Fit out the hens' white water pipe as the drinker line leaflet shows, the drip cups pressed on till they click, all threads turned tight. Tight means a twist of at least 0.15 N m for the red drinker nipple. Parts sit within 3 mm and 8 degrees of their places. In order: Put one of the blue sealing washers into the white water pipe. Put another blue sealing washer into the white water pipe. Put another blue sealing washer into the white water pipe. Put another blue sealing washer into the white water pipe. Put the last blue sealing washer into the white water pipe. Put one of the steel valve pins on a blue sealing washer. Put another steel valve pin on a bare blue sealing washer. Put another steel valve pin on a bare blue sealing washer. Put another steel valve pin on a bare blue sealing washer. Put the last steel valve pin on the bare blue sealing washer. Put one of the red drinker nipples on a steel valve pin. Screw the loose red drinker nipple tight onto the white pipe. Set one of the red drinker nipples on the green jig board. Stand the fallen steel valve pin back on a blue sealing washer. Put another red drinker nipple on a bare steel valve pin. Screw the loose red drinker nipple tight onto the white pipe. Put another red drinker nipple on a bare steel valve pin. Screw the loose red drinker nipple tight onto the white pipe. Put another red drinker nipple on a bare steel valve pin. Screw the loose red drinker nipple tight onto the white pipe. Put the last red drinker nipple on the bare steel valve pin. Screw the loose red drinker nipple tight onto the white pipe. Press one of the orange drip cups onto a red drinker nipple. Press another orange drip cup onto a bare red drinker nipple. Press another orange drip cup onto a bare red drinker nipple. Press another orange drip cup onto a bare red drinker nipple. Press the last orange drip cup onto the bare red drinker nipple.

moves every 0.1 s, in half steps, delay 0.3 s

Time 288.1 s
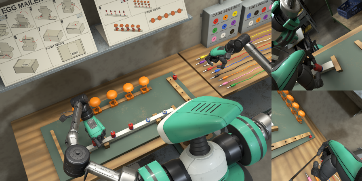C545 R573780562500600500419500559009t517530606i518565608m506544574r490540566l479539560e642769493 L424810474500600500441500581016t517475606i518432608m506457572r490460562l478460556e420754416

Lr500500502l500500501
Li499500500
hold
L501506502494500509500e506492511
L508518504484500529500
L509524506480500537500
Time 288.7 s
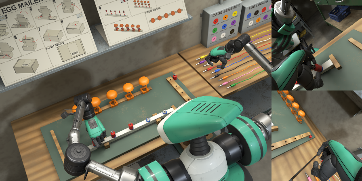C545 R573780562500600500419500559009t517530606i518565608m506544574r490540566l479539560e642769493 L424809474500600500453500588016t517475606i517432608m506457574r490460566l478461559e421754417

L505524504488500524500e512494526
L500516500
hold
L498500497500500500500
hold
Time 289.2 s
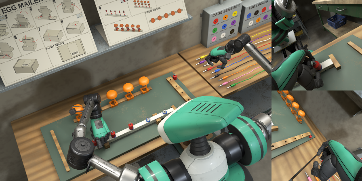C545 R573780563500600499419500559009t517530606i518565608m506544574r490540566l479539560e643769493 L424814474481598490453500588016t517475606i517432608m506457574r490460566l479461559e424752423

L500500500
Lt501495500i501505500
hold
Li500505500
Lt500498500i499500500
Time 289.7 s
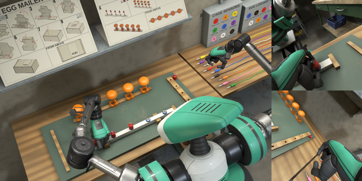C545 R573780562500600500419500559009t517530606i518565608m506544574r490540566l479539560e642769493 L424815474481598490453500588016t517475606i517432608m506457574r490460566l479461559e424752423

Li500499500
Lt500498500
Lt500497500
Lt500496500
Lt500499499i500503499
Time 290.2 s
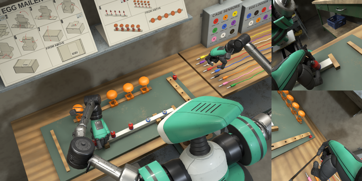C545 R573780562500600500419500559009t517530606i518565608m506544574r490540566l479539560e642769493 L424815474481598490453500588009t518470607i517434608m506457574r490460566l479461559e424752423

Lt500497498i501506498m500500498r500500498l500500498
Lt500495496i501509496m500500497r500500497l501500497
Lm500500497
Lt500493497m500500497r500500497l501499497
Lm500500497r500500497
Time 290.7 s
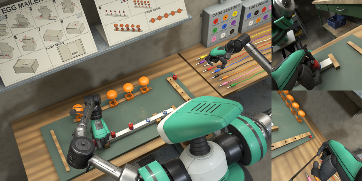C545 R573780562500600500419500559009t517530606i518565608m506544574r490540566l479539560e642769493 L424815474481598490453500588007t518468606i518435608m506457573r490460565l478461559e424752423

Lm500500497l500500498
Lm500500497r500500497l500500498
hold
Lt501496498i501504498r500500499
Lt500499500i500501500m500500501r500500501l500500501
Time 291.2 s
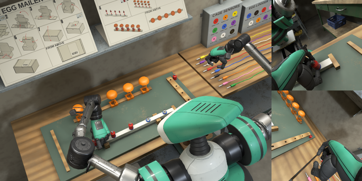C545 R573780562500600500419500559009t517530606i518565608m506544574r490540566l479539560e642769493 L424815474481598490453500588007t518469606i518436608m506457568r490460560l479460555e424752423

Lt500501500i500499500m500500502
Lt500502500i500498500
Lt500503501i500497500r500500501
Lt500503500i500497500
Lt499504500m500500501r500500502l501500501
Lm500500503l500500502
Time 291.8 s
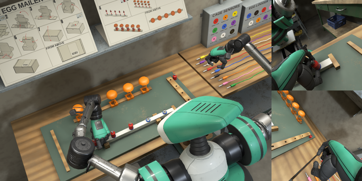C545 R573780562500600500419500559009t517530606i518565608m506544574r490540566l479539560e642769493 L424815474481598490453500588009t518470606i518434608m506457568r490460560l478460554e424752423

Lm500500504r500499503
Lt500501500m500500504r500499503l500500502
L503498500r500500502
L504494502r500500502l500500502
L503484500506500491500m500499501
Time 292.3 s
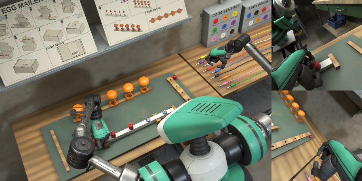C545 R573780562500600500419500559009t517530606i518565608m506544574r490540566l479539560e642769493 L424815474481598490453500588015t517474606i517432608m506457571r490460562l478460556e424752423

L495470496517500470500
L490470493520500463500l501501501
L492482493512500476500
hold
hold
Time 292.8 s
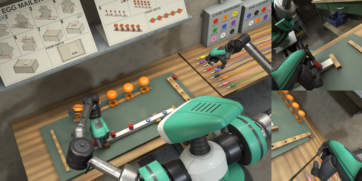C545 R573780563500600499419500559009t517530606i518565608m506544574r490540566l479539560e642769493 L425812474490599495453500588015t517474606i517432608m506456574r490459565l478460559e423752420

hold
L500496500500474500500e498498494
L498492501500442500500
Re502500499 L497492500500412500500e488502464
L497498500502396499500e484508445
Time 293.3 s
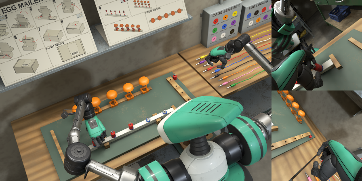C545 R573780563500600499419500559009t517530606i518565608m506544574r490540566l479539560e642769493 L424809474500600500453500588015t517474606i517431608m506456574r490459566l479461559e421753417

L496500501503388500500
L497500500503384500500
L498498497502384499500
L496498495502384499500
L498500497501384502500
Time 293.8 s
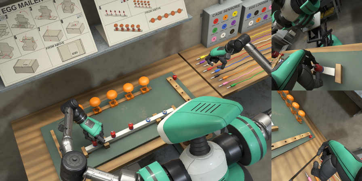C545 R573781563500600499419500559009t517530606i518565608m506544574r490540566l479539560e642769493 L424809474500600500405500532016t517474606i517431608m506456574r490459566l479461559e418755406

L499500498501384502500
L499500498503384500500
L498498497503384500500
L498498497503384500500
L499498498503386500500
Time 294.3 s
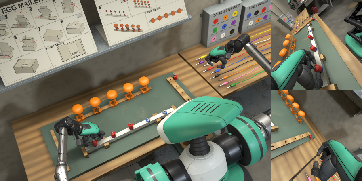C545 R573780562500600499419500559009t517530606i518565608m506544574r490540566l479539560e642769493 L423809474499600499424499436016t517474606i517431608m506456574r490459566l479461559e417763380

L502498499501388502500
L502500499501388502500
L502498499501388502500
L502498499501386502500e484456559
L502498499500382500500
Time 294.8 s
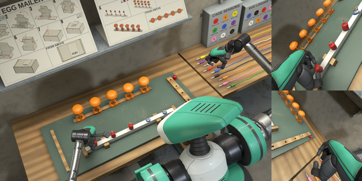C545 R573780562500600500419500559009t517530606i518565608m506544574r490540566l479539560e642769493 L423808473500600500514499401016t517474606i517431608m506456574r490459566l479461559e420772366

L502498499500382500500e487428604
L504500499498384501500
L504498499498384501500e507430617
L504500499498382501500
L503498498497384500500e522454603
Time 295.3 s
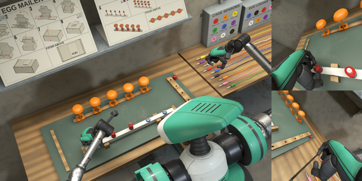C545 R573780562500600500419500559009t517530606i518565608m506544574r490540566l479539560e642769493 L423809473502600501591499459016t517474606i517431608m506456574r490459566l479461559e417761381

L504504499496398498500e523466585
L503506500497418500500e521474562
L503506500497450500500
L502502499498478501500
hold
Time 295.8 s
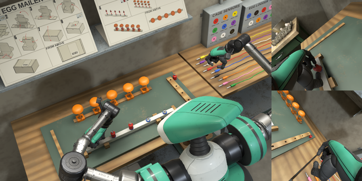C545 R573780562500600500419500559009t517530606i518565608m506544574r490540566l479539560e642769493 L424809473500600501584499554016t517474606i517431608m506456574r490459566l479461559e420749407

hold
Lt501499500i500502500
Lt500495500i500505500
hold
Lt500496500i500501500
Li500499500
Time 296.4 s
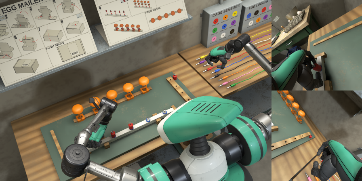C545 R573780562500600500419500559009t517530606i518565608m506544574r490540566l479539560e642769493 L424810473500600500569500572015t517474606i518432608m506456574r490459566l479461559e422747411

Lt500501499i500503498
Lt501490495i502514493m500500498r500500498l500500498
Lt503480489i505523487m500500497r500500497
L500498500500502500500t503475486i505524484m500500497l501500497
L500500500499522498500m500500497r500500497
L500502500499550498500t503474484i506526483m500500497r500500497l501499498
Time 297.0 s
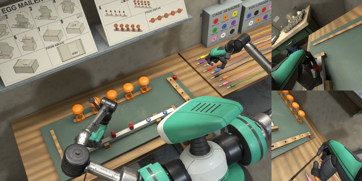C545 R573780562500600500419500559009t517530606i518565608m506544574r490540566l479539560e642769493 L424810473500600500569500572008t517470606i518436607m506456574r490459565l479461559e422747411

L499502498500580500500m500500497l500500498e488500444
L497502500500602500500i506527482m500500497r500500497l500500498
L497504500500614500500
L496504498499618498500i506527481m500500497r500499497l500499498e481562387
L494504499497618500500e486584381
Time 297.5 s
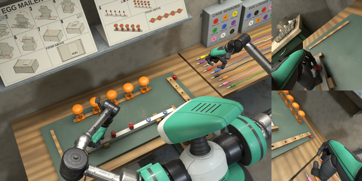C545 R573780562500600500419500559009t517530606i518565608m506544574r490540566l479539560e642769493 L424810473500600500588500547007t518468606i518436608m506456569r490459561l479460555e420747406

L494504499498618501500m500500497l500499498
L494506499498618501500m500499498r499499498
L494506499499618498500
L496506501499614498500
L497506500499610498500m500500499r500499499l500499499
